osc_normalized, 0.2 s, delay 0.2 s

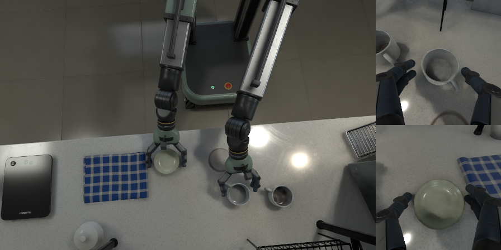R 717 -329 24, 74 -10 -66, -11 -99 2, 106, tips 0 -62 146, 12 61 147, -12 61 147. L 830 -84 48, 73 6 -68, 13 -99 6, 90, tips 0 54 145, 12 -53 146, -12 -53 146. Camera 807 -260 949, -24 2 -97, 8 100 0

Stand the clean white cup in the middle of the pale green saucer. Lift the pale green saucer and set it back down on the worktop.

[0.000, 0.000, 0.000, 0.000, 0.000, 0.000, -0.53, 0.000, 0.016, 0.000, 0.000, -0.013, 0.000, 0.000, -0.013, 0.000, 0.000, 0.000, 0.000, 0.000, 0.000, 0.000, -0.25, 0.000, -0.019, -0.001, 0.000, 0.018, 0.000, 0.000, 0.018, 0.000]
